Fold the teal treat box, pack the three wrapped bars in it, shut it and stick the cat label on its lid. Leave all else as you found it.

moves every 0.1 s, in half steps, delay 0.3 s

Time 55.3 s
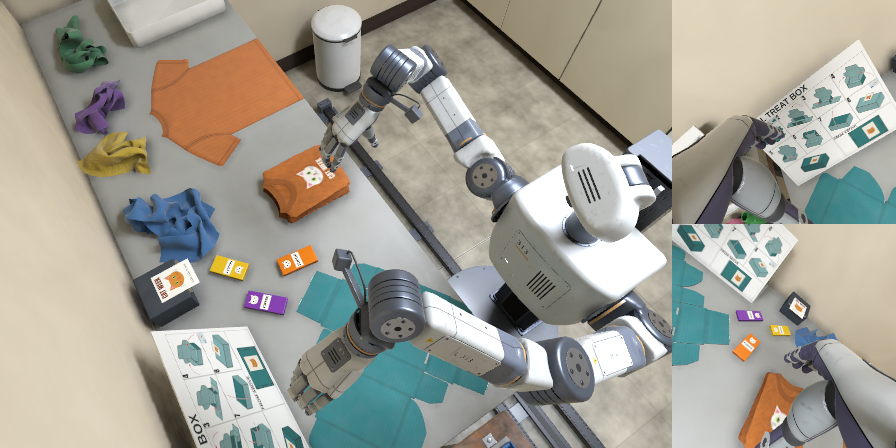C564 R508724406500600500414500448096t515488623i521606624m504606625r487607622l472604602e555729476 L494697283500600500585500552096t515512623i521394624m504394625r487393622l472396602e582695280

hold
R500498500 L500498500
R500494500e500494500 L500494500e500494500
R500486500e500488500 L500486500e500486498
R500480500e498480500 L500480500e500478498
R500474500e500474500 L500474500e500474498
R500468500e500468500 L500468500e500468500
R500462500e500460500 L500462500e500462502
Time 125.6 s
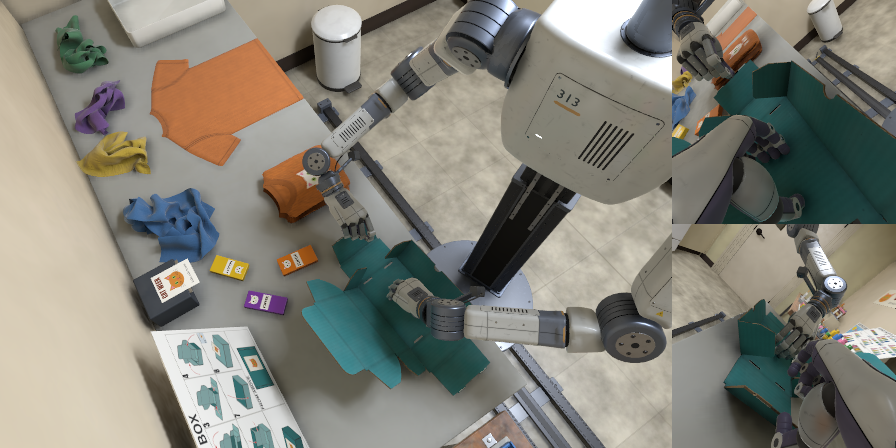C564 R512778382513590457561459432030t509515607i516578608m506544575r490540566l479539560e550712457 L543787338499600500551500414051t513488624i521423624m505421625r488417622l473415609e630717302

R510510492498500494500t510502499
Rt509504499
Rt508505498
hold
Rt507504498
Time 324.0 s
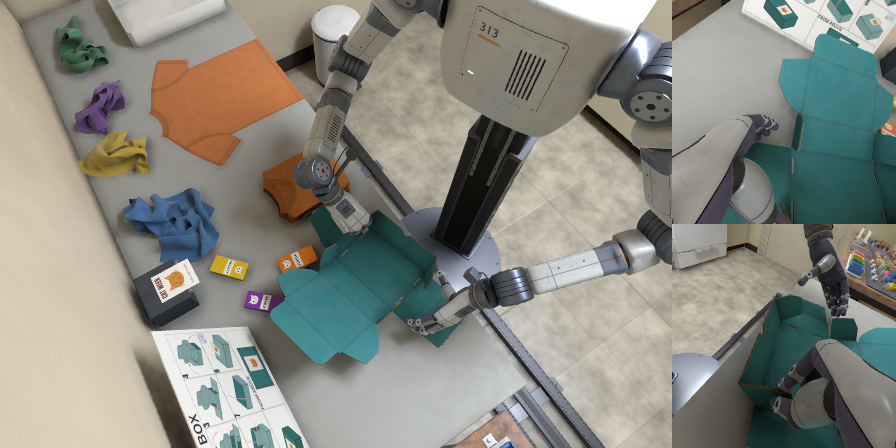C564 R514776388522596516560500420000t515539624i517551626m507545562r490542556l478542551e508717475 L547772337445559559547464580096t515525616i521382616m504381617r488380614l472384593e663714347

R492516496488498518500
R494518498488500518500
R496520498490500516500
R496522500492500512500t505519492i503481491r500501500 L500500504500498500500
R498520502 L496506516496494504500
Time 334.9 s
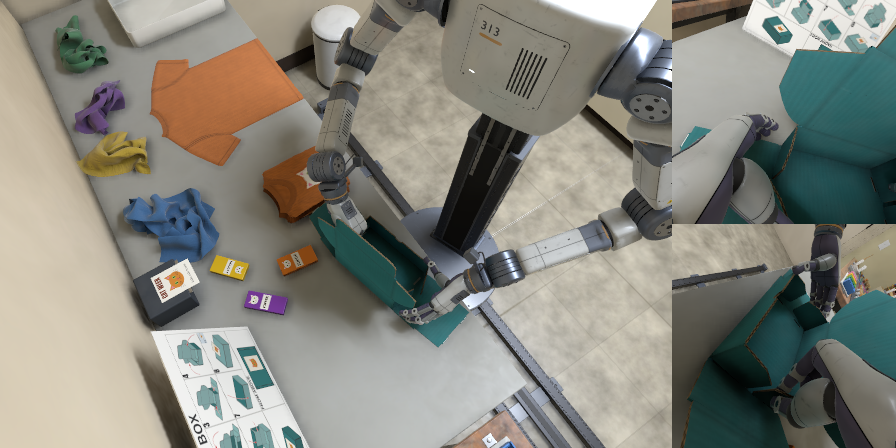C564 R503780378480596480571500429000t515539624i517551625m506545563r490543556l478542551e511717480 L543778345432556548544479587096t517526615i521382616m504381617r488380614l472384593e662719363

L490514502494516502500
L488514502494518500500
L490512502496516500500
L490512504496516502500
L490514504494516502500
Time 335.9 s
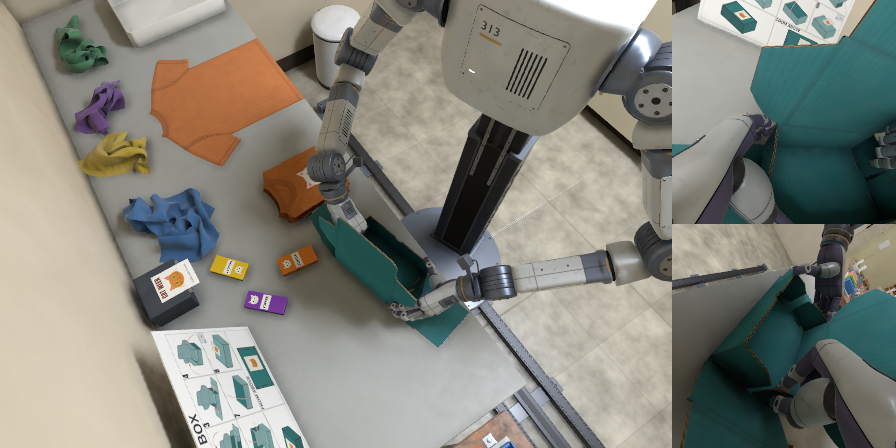C564 R503780378480596480571500429000t516539624i518551626m506545563r490543556l478542551e511717480 L540778347446556563564479574096t516526615i521382616m504381617r488380614l472384593e656712337

R496504498
R496502498
R496500498
R496498496
hold
hold
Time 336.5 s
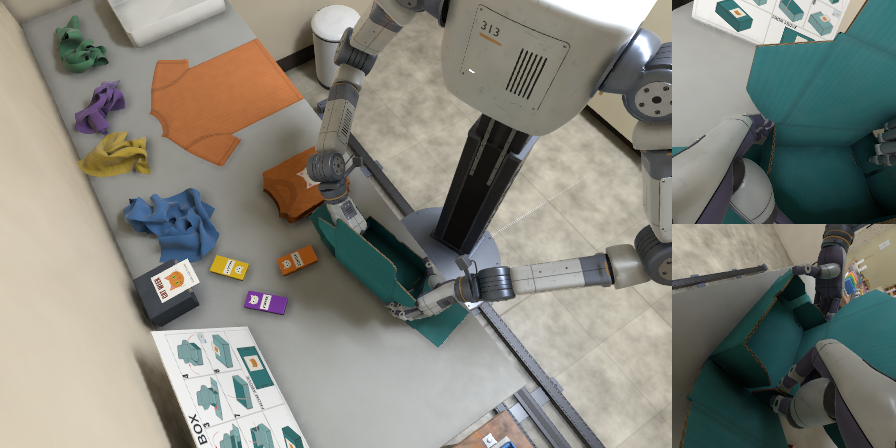C564 R503780378480596480571500429000t516539624i518551626m506545563r490543556l478542551e511717480 L539778347447556563565479573096t516526615i521382616m504380617r488380614l472384593e655712336

hold
Rt502511496i501490496
Rt501500500i500501500 Lm500501501
Rt500498500i500502500 Lt486490503
R500502500t500496500i500504500 Lm500502500
Rt500490500i499512500m500499503r500499502l500499501 Lm500502500
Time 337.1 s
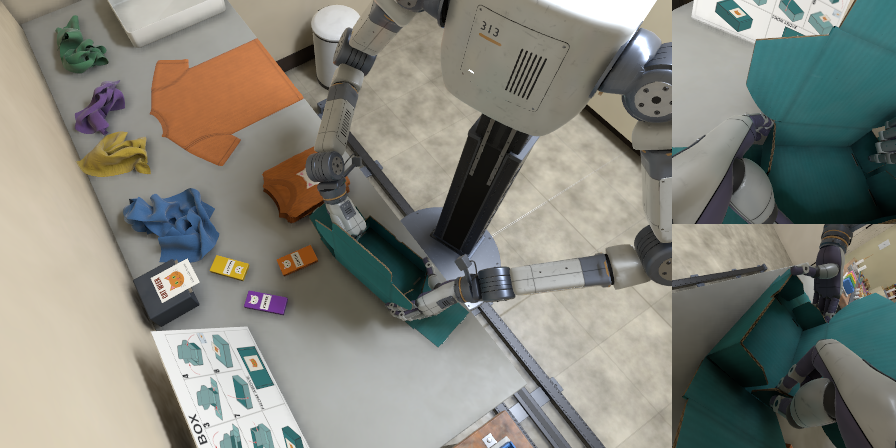C564 R502779378480596481571500429000t516539624i518552626m506545563r490543556l478542551e511717479 L539778347447557563565479573096t516526615i521381616m504380617r488380614l472384593e655711336

Rt500489500i498512500m500500506r500497503l501498505 L502512500t487490503
Rt499495500i498508500m500500506r500498506l500499504
Ri499502500m500500503r500499504l501498504 Lt488490504
Ri499499500m500500502l500499504
Rm500500502r500500502l501499504 Lm500502501
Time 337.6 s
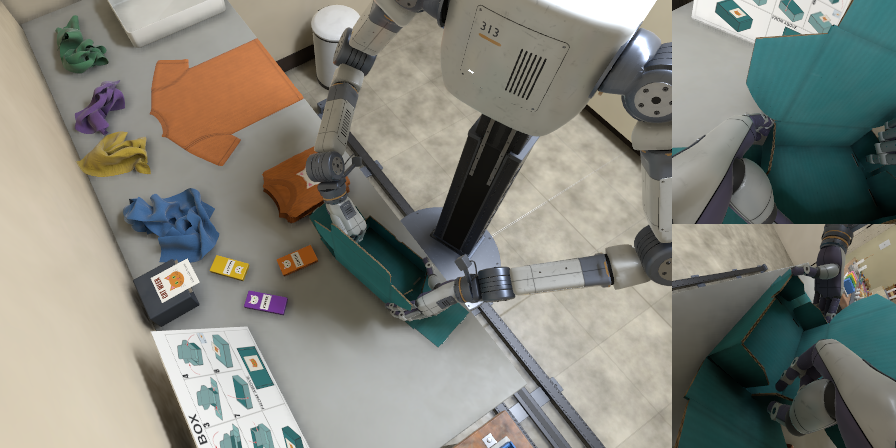C564 R503779378481596481571500429011t516528624i517564626m506544567r490540558l478540554e511717479 L539778347447557563565479573096t517526615i521381616m504380617r488380614l472384593e655711336

Rm500500502r500500502l500500502 Li500502501
Rm500500502r500500502l500500502
Rm500500502r500500502l500500501 Lt488490504
Rm500500502r500500502 Lm500502501
R498484500t500496500i500505500m500500502r500500502
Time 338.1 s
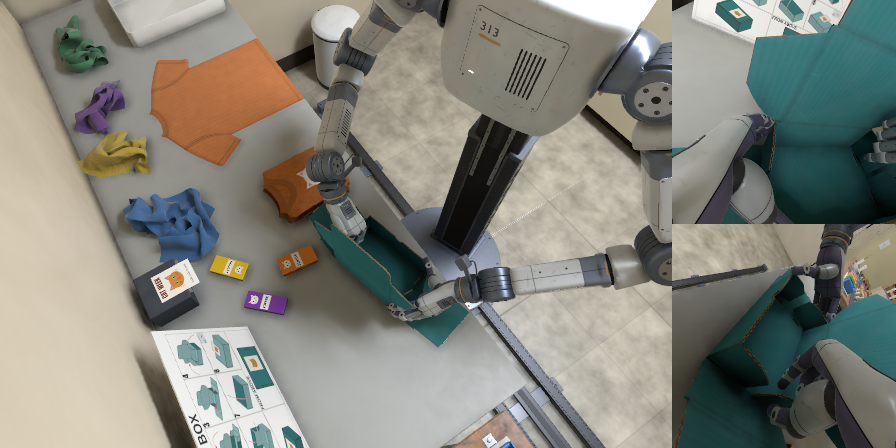C564 R502779378481596481571500429010t515529624i515564626m506544572r490540564l478539559e511716479 L539778347447557563565479573096t517526615i521381616m504380617r488380614l472384593e655711336

R498456500e496496508
R498434508500498498500t500490500i500510500e490488518 Li499502501
R498426522498498494500t500491500i500509500e482478530
R495422540498498486500e473464546
R493424556496496476500e471452558
R489428556494494470500e471452552 L502512502496500502500
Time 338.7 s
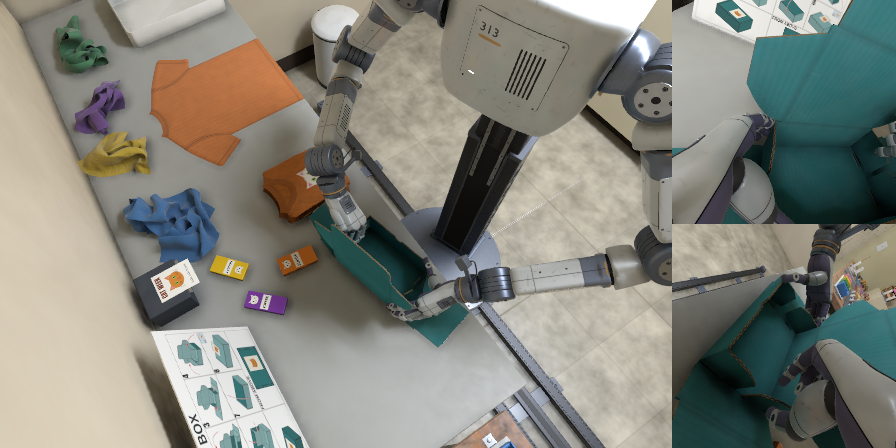C564 R502769379482596480571499430021t515522625i516572626m507544574r490540566l478539559e508714483 L539778347447557563565480573096t518527615i521381616m504380618r488380614l472384593e655712336

R487440542495494464500 Lm500502500
R488458522496496470500
R492482506 Lt487490504
R498496500500500496500
Lm500502501
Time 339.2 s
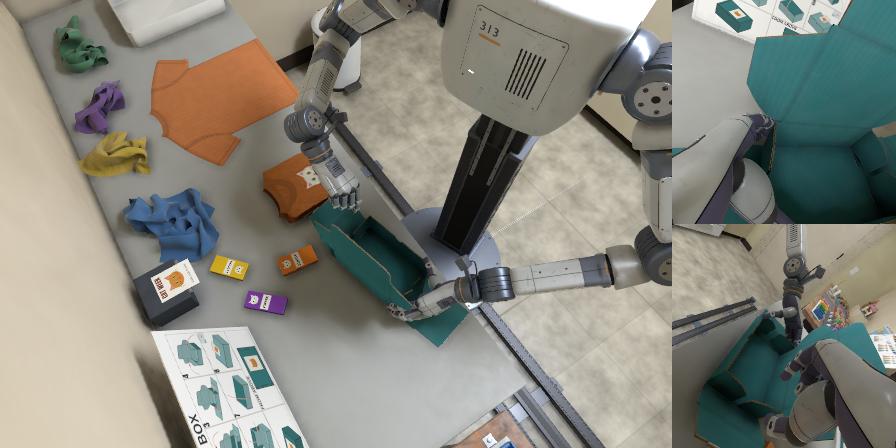C564 R501750392506597476571479433028t515517624i516577626m506544574r490540566l478539559e502704494 L539778347447557563565480573096t518527615i521381616m504380617r488380614l472384593e655711335

hold
R486510512496500496500t500499500i500501500 Lt486489504
R463520535488498488500
R447526555482498482500
R441528561480498480500 Li499502500
